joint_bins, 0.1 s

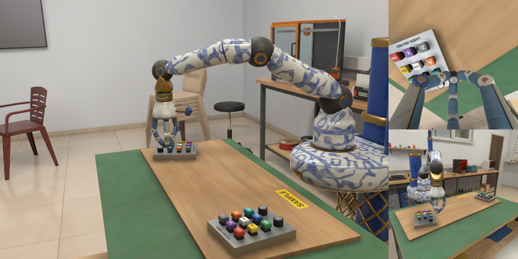R joints -1 53 -32 59 26 74 -50, 641 -149 89, 1 0 -100, 92 38 0, 15, tips 0 -14 146, 14 9 146, -14 8 146. Torso joints 495. Base. Camera 892 1092 462, -27 -93 -25, -96 28 -4

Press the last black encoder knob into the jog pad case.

139 133 129 118 128 132 123 2 128 128 128 128 128 128 129 129 128 128 128 128 128
